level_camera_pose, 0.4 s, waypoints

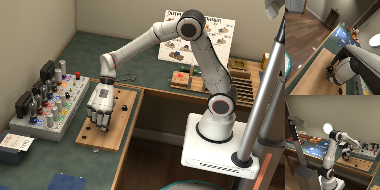R -70 1112 1287, -1 100 -5, -17 -5 -98, 21, tips 22 37 176, 22 96 178, 9 62 105, -14 57 94, -30 55 85. Base. Camera 1152, 5 58 81, 100 -9 0
R483778572499600495483495402021t500500500i500500500m500500500r500500500l500500500 B500500500

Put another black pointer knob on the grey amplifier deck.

R483778572499600495483495402014t500505500i500497500l501500500
